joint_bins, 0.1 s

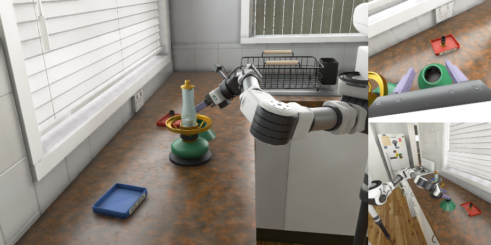R joints -48 98 79 134 128 72 105, 725 -179 113, 76 -29 -58, -35 -94 0, 77. Torso joints 582. Base. Camera 573 1006 513, 16 -92 -36, -99 -16 -4

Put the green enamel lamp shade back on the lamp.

128 128 128 128 128 128 128 177 128 128 128 128
